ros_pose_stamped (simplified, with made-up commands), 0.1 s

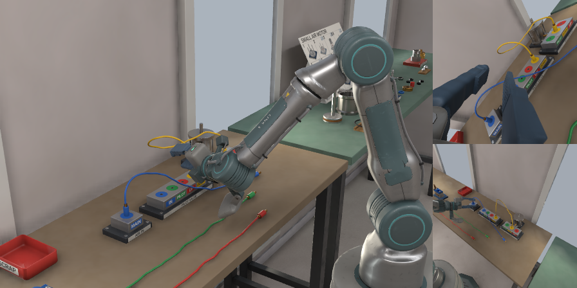R 572 -72 1024, 66 -70 -28, -55 -20 -81, 32. Camera 169 1268 1664, 21 -90 -39, -97 -23 0
pose: {position: {x: 0.5722, y: -0.0717, z: 1.0239}, orientation: {x: -0.493, y: 0.631, z: -0.596, w: 0.058}}
gripper: {position: 0.0319}

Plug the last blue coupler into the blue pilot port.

pose: {position: {x: 0.5533, y: -0.0994, z: 1.0289}, orientation: {x: -0.383, y: 0.738, z: -0.548, w: 0.097}}
